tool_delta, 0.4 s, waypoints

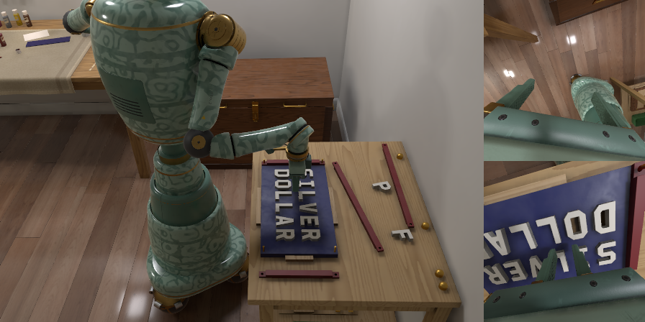R 127 997 1031, -1 100 1, 4 -1 100, 30. L -440 982 1786, 0 100 0, 85 0 -53, 110. Base. Camera 1055, -3 65 76, 100 5 0

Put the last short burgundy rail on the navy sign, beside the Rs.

R500345500501500500500 L500500500 B500500500
